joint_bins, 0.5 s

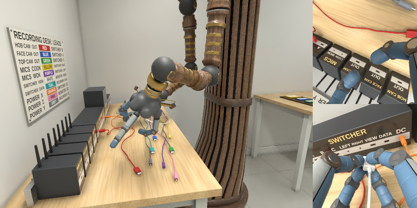R joints -43 -13 1 88 -81 -36 -114, 593 8 98, 95 9 -30, -23 -45 -86, 12, tips 0 -15 178, 19 -2 179, -1 16 178, -13 2 177. L joints 13 2 31 103 31 -102 -70, 524 460 153, 37 -37 -85, -74 44 -51, 33, tips 0 27 163, 147 0 157, 0 -26 163, -146 0 157. Torso joints 599. Base. Camera 535 1170 436, -14 -96 -25, -99 15 -3

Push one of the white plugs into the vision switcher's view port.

123 104 129 150 101 147 220 0 128 128 128 128 128 128 127 129 128 128 128 128 128 132 128 108 188 122 98 44 128 128 128 128 128 128 128 128 128 128 128 128 128 128 128 128
